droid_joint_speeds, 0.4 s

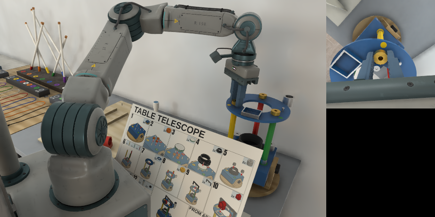R joints -44 62 -94 102 63 88 144, 541 -75 290, 0 0 -100, 38 93 0, 23. Torso joints 581. Base. Camera -87 -481 619, 56 69 -45, 78 -63 1

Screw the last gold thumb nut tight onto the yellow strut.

[0.01, 0.10, -0.08, 0.00, 0.09, 0.10, 0.81, 0.88, 0.000, 0.000, 0.000, 0.000]
